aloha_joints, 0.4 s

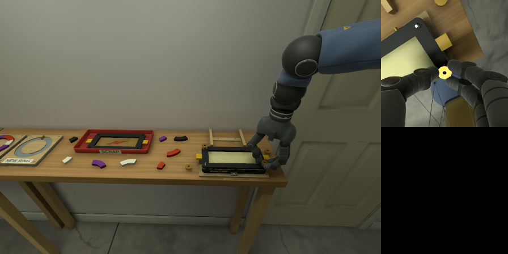R joints 129 45 -125 127 -69 18 -69, 606 -244 948, -1 1 -100, -55 -84 -1, 12, tips 0 -21 176, 15 14 177, -15 13 178. Torso joints 581. Base. Head 2 35. Camera 143 -3 1413, 82 3 -58, 3 -100 0
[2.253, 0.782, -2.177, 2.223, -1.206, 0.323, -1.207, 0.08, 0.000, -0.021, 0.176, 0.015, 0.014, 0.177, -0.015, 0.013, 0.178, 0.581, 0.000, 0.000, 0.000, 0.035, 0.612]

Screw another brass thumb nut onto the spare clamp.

[2.234, 0.789, -2.148, 2.222, -1.234, 0.318, -0.431, 0.00, 0.000, -0.007, 0.171, 0.015, 0.006, 0.174, -0.015, 0.004, 0.174, 0.581, 0.000, 0.000, 0.000, 0.033, 0.613]
